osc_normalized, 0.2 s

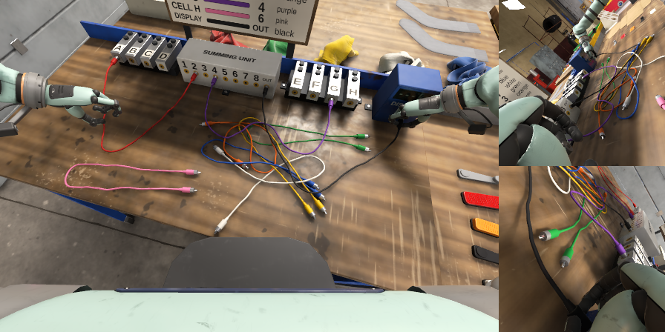R 499 -429 38, 15 -3 -99, 24 97 1, 2, tips 18 28 90, 15 47 92, 6 38 53. L 430 319 143, 9 -28 -95, -28 91 -30, 13, tips 14 -21 90, 14 -58 91, 5 -36 62. Base. Head 0 57. Camera 109 0 530, 46 0 -89, 0 -100 0

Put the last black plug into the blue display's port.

[0.000, 0.000, 0.000, 0.000, 0.000, 0.000, 1.00, 0.000, 0.000, 0.000, 0.000, 0.000, 0.000, 0.000, 0.000, 0.000, 0.000, 0.000, 0.000, 0.000, 0.000, 0.000, 0.68, 0.000, 0.000, 0.000, 0.000, 0.000, 0.000, 0.000, 0.000, 0.000, 0.000, 0.000, 0.000, 0.000, 0.000]
